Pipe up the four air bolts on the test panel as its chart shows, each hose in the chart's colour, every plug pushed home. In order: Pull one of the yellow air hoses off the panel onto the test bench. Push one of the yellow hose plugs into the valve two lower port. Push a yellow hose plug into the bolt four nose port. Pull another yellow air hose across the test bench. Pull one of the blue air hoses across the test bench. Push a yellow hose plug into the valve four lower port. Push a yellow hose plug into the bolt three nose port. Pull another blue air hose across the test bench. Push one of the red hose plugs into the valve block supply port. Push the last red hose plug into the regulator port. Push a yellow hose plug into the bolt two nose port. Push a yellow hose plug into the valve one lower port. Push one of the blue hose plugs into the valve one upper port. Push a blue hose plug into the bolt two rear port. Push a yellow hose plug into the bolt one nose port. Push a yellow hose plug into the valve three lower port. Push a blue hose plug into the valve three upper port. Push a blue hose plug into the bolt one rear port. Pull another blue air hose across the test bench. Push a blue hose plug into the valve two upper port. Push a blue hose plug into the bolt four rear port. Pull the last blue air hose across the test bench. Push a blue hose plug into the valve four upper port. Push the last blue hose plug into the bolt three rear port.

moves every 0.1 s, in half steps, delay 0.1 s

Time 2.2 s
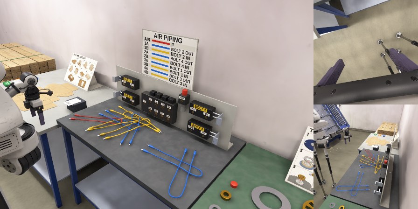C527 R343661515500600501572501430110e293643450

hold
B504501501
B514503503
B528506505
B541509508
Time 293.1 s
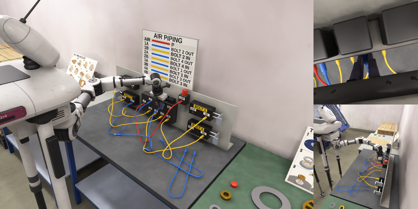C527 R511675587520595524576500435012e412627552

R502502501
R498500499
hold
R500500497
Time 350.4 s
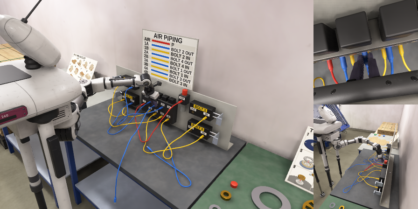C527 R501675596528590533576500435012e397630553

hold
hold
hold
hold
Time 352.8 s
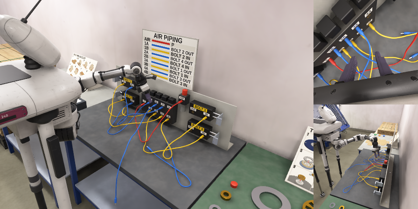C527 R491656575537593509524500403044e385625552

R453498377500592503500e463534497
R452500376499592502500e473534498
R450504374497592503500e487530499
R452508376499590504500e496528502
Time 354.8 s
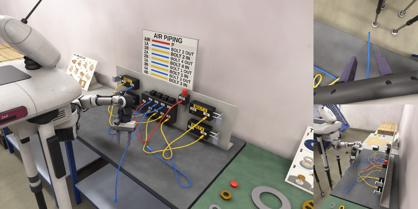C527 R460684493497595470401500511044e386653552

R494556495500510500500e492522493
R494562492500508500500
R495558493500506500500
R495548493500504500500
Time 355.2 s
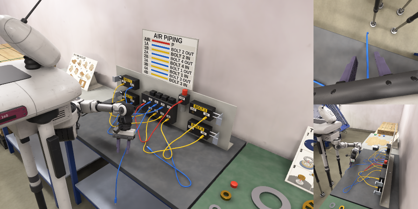C527 R459696492494595469401500517041e384659551

R497540492
R498534490500502500500
R498528493
R498520496
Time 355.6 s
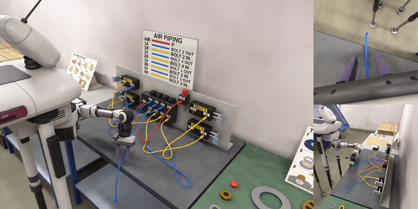C527 R459704490494595469402500519041e383665549

R500512497
R500506497
hold
hold
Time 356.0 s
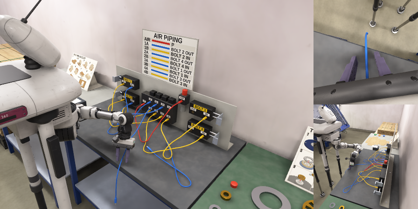C527 R458707489494595469402500519041e383666549

R500500500500500500460
hold
hold
hold
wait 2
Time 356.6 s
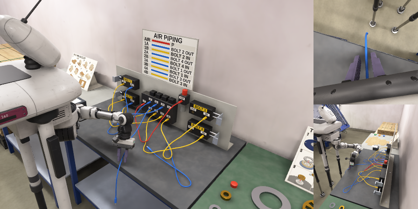C527 R458707489494595469402500519011e383666549

hold
hold
hold
hold
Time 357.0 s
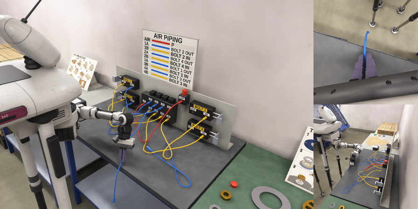C527 R458707489494595469402500519005e383666549

hold
R503490503501498498500
R506478502
R509462505500496500500
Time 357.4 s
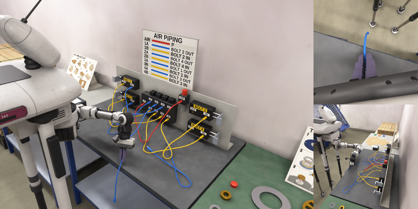C527 R459706490494595469402500519005e383666549

R513448506499494502500
R515440508500494500500e519464511
R516438509500494500500e519460511
R516436509500494500500e521460510
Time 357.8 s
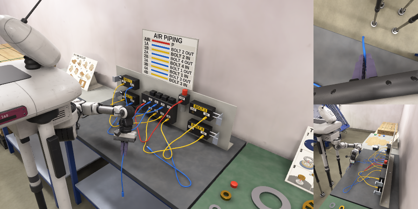C527 R462694491496595469401500515005e387658551

R516436509499492502500e522462508
R522438506499486502500e522462508
R530440499500476500500e526460507
R541442493500464500500e529456507
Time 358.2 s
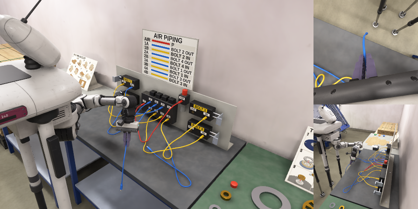C527 R465681492497595469400500508005e391652553

R546444490500454500500e527450505
R549444487500450500500e529446504
R550444488500448500500e530438499
R550444488500448500500
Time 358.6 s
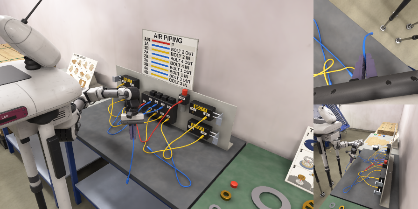C527 R475669490507595470403499476005e397641554

R550446488500448500500
R549446490501448498500
R545450488501454498500
R533462492500466500500e516450490
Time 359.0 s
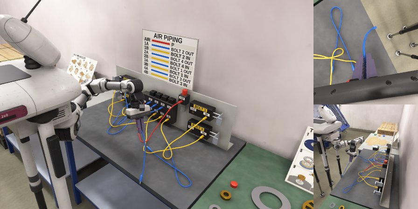C527 R485657488518595475419500441005e404627553

R521476494498478499500
R510488498498488499500
R504496498500496500500
hold
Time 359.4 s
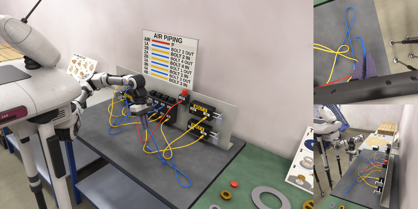C527 R490651486523595478432500427005e407619551

hold
hold
hold
hold
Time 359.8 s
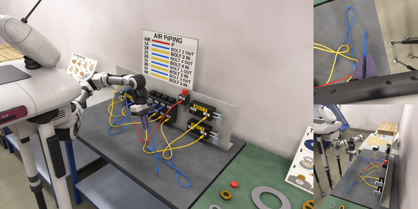C527 R491651486522595479432500427005e407619551

hold
hold
hold
hold
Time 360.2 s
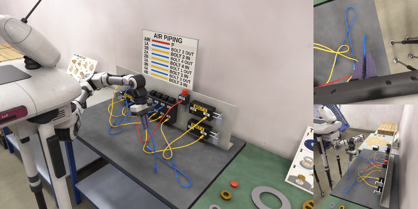C527 R491651486522595479432500427005e407619551

hold
hold
hold
hold
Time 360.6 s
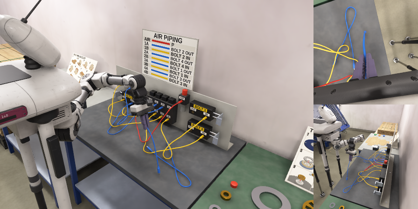C527 R491651486522595479432500427005e407619551

hold
hold
hold
hold
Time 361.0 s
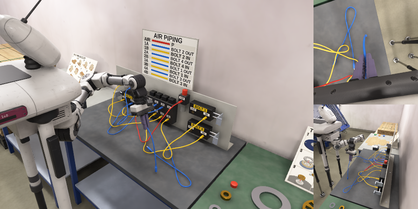C527 R491651486522595479432500427005e407619551

hold
hold
hold
hold
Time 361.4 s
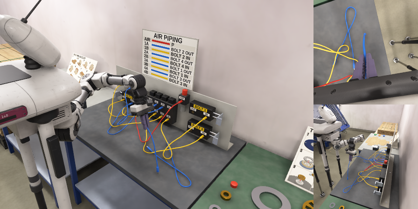C527 R491651486522595479432500427005e407619551

hold
hold
hold
hold
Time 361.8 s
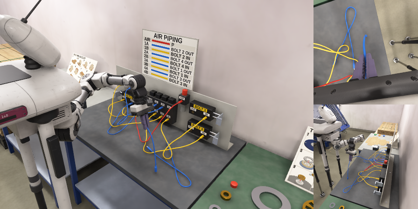C527 R491651486522595479432500427005e407619551

hold
hold
hold
R496504505
